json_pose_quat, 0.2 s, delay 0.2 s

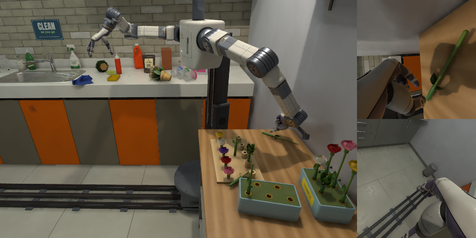R 617 -96 440, 0 0 -100, 100 0 0, 96, tips 15 -12 123, 21 106 124, 4 106 125, -13 107 122, -28 104 102. L -185 481 48, 27 -63 -73, 92 39 1, 11, tips 15 -28 124, 15 -65 126, 7 -43 74, -10 -40 66, -21 -40 59. Camera 708 1282 670, -33 -83 -45, -92 38 -2
{"right": {"position": [0.617, -0.096, 0.440], "rotation": [0.000, -0.707, -0.707, 0.000], "gripper": 0.096, "thumb": [0.015, -0.012, 0.123], "index": [0.021, 0.106, 0.124], "middle": [0.004, 0.106, 0.125], "ring": [-0.013, 0.107, 0.122], "little": [-0.028, 0.104, 0.102]}, "left": {"position": [-0.185, 0.481, 0.048], "rotation": [0.308, 0.513, 0.776, -0.200], "gripper": 0.011, "thumb": [0.015, -0.028, 0.124], "index": [0.015, -0.065, 0.126], "middle": [0.007, -0.043, 0.074], "ring": [-0.010, -0.040, 0.066], "little": [-0.021, -0.040, 0.059]}}

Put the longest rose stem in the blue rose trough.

{"left": {"position": [-0.185, 0.481, 0.019], "rotation": [0.305, 0.512, 0.777, -0.203], "thumb": [0.015, -0.029, 0.124], "middle": [0.006, -0.043, 0.074], "little": [-0.021, -0.039, 0.059]}}
